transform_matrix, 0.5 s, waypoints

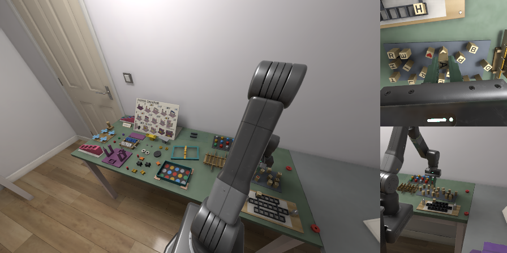R 446 -175 112, 0 0 -100, 2 100 0, 17. Base. Camera -87 29 751, 75 27 -60, 34 -94 0
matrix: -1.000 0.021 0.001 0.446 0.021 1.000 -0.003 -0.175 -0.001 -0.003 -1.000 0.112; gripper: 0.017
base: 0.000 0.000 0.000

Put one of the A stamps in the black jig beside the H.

matrix: -0.613 0.790 0.000 0.403 0.790 0.613 0.000 -0.205 0.000 0.000 -1.000 0.112; gripper: 0.000
